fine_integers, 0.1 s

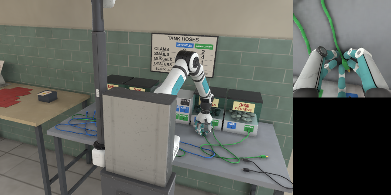R 602 -171 13, 0 0 -100, 64 77 0, 30, tips 0 -24 145, 19 -6 144, 14 17 144, -14 17 144, -21 -7 144. Base. Camera -824 -307 751, 88 34 -34, 37 -93 2
60157,-17111,1277,-10652,-29523,-3,2957,0,-2405,14457,1944,-624,14379,1384,1737,14411,-1381,1726,14396,-2109,-682,14367,0,0,0

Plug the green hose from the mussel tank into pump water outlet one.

60193,-17033,1151,-10649,-29528,-28,3902,0,-2794,14627,2344,-724,14679,1698,2315,14625,-1581,2126,14696,-2509,-782,14667,21,3,3
